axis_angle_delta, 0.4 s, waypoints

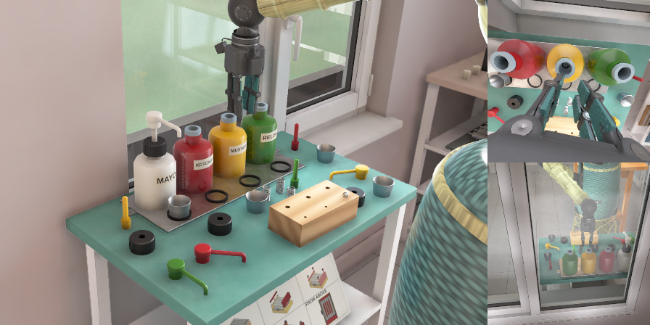R 830 -68 189, 1 -1 -100, 0 -100 1, 27. Camera -298 719 751, 72 -51 -46, -56 -83 5

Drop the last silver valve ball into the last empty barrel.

position: -10.9 -3.8 -1.8; rotation: 0.42 0.91 0.06 0.4; gripper: 2.9
